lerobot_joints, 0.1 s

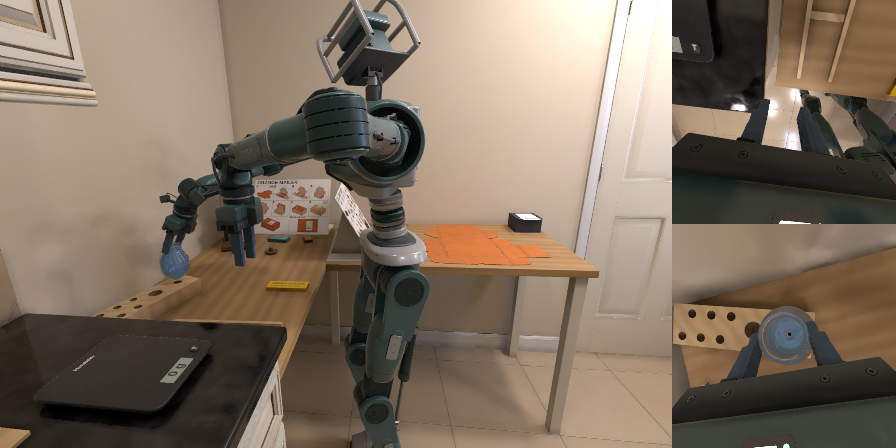R joints 75 14 -88 56 -127 66 66, 669 -122 176, 45 -12 -88, -26 -97 -1, 56. L joints 108 66 -114 123 92 -80 36, 371 272 271, -1 0 -100, -35 -94 0, 37. Torso joints 502. Base. Camera 247 983 536, -10 -96 -28, -99 11 -3
{"right_j1.pos": 74.6, "right_j2.pos": 13.9, "right_j3.pos": -88.4, "right_j4.pos": 56.1, "right_j5.pos": -126.9, "right_j6.pos": 66.2, "right_j7.pos": 65.7, "right_grip.pos": 51, "left_j1.pos": 107.6, "left_j2.pos": 65.7, "left_j3.pos": -114.0, "left_j4.pos": 123.2, "left_j5.pos": 92.0, "left_j6.pos": -80.0, "left_j7.pos": 35.6, "left_grip.pos": 34, "t1.pos": 502.0, "forward.pos": 0.0, "left.pos": 0.0, "turn_left.pos": 0.0}

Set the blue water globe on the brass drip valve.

{"right_j1.pos": 79.2, "right_j2.pos": 16.7, "right_j3.pos": -86.5, "right_j4.pos": 61.9, "right_j5.pos": -124.5, "right_j6.pos": 72.1, "right_j7.pos": 65.4, "right_grip.pos": 45, "left_j1.pos": 107.6, "left_j2.pos": 65.8, "left_j3.pos": -114.0, "left_j4.pos": 123.3, "left_j5.pos": 91.9, "left_j6.pos": -80.0, "left_j7.pos": 35.6, "left_grip.pos": 34, "t1.pos": 502.1, "forward.pos": 0.0, "left.pos": 0.0, "turn_left.pos": 0.0}
